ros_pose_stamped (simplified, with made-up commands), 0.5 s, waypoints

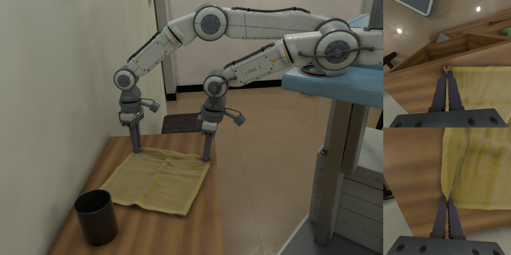R 682 -610 845, 5 2 -100, 92 39 5, 5. L 588 -390 846, 8 -16 -98, 87 49 -1, 4. Camera 1176 138 1363, -63 -62 -46, -67 74 -7
right_pose: {position: {x: 0.6824, y: -0.6102, z: 0.8446}, orientation: {x: 0.550, y: 0.834, z: 0.022, w: 0.015}}
right_gripper: {position: 0.0045}
left_pose: {position: {x: 0.5877, y: -0.3896, z: 0.8461}, orientation: {x: 0.501, y: 0.861, z: -0.047, w: 0.075}}
left_gripper: {position: 0.0042}

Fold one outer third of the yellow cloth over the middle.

right_pose: {position: {x: 0.6914, y: -0.6051, z: 0.8642}, orientation: {x: 0.550, y: 0.835, z: 0.022, w: 0.014}}
right_gripper: {position: 0.0041}
left_pose: {position: {x: 0.5968, y: -0.3845, z: 0.8656}, orientation: {x: 0.508, y: 0.857, z: -0.048, w: 0.074}}
left_gripper: {position: 0.0039}
